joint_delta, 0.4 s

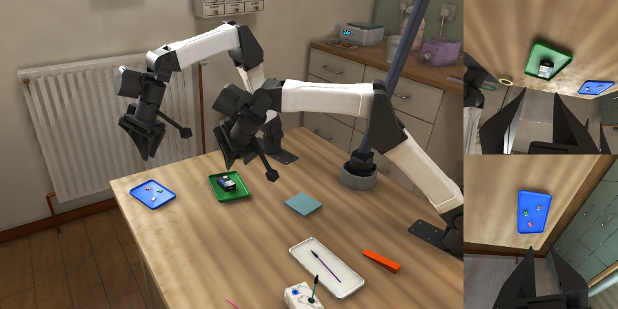R joints -10 21 81 56 94 52, 489 -353 123, 36 -14 -92, 84 48 25, 30. L joints 57 48 45 59 65 -38, 319 -185 104, -12 -60 -79, 98 -19 -1, 52. Camera 856 426 617, -56 -66 -51, -76 65 0

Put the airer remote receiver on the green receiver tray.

done
